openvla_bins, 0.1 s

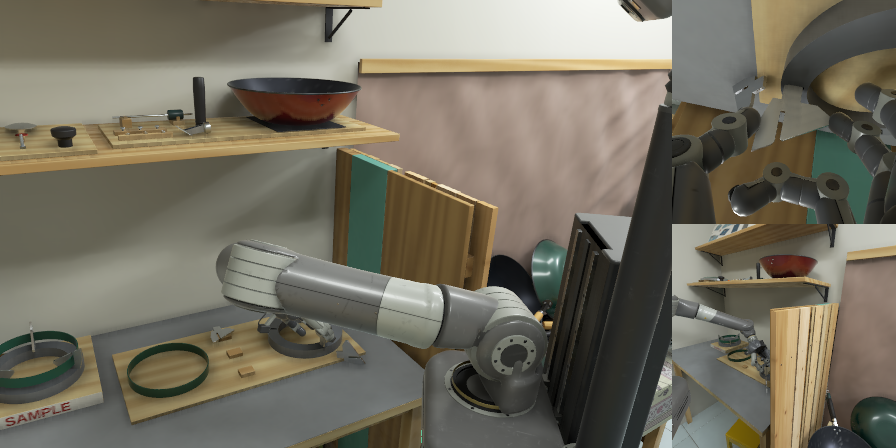R -38 268 1352, 57 65 50, -54 -17 83, 63, tips 0 -34 176, 30 71 178, 0 52 178, -30 -25 119. Base. Camera 809, 4 -93 -35

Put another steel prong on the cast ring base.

128 129 128 128 128 127 80 128 128 128 128 128 128 128 128 128 128 128 128 128 128 128
